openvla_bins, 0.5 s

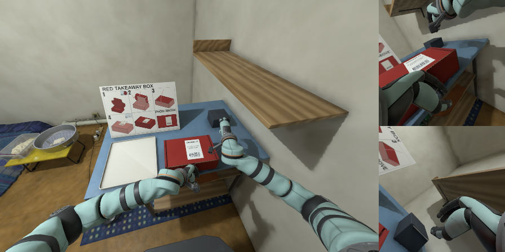R 163 0 641, 9 -4 99, 0 -100 -4, 21, tips 13 23 105, 18 56 105, 4 56 106. L 32 237 565, 40 72 56, -16 66 -73, 15, tips 12 -25 104, 18 -53 105, 4 -53 106. Base. Head -11 36. Camera 1387, 2 -74 -68

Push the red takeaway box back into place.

128 128 128 128 128 128 66 128 128 128 128 128 128 128 128 128 131 113 144 128 128 128 47 128 128 128 128 128 128 128 128 128 128 128 128 128 128
